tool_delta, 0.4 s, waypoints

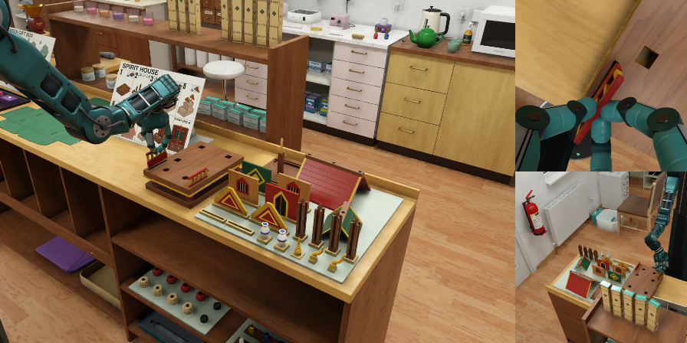R -311 643 1257, -2 99 11, 81 8 -58, 3, tips 0 -13 152, 7 4 150, -7 4 151. Base. Camera 1627, 1 50 87, 100 -2 0

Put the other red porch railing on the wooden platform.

R501499501499502499497t500515492i498491497m506489495 B500500500
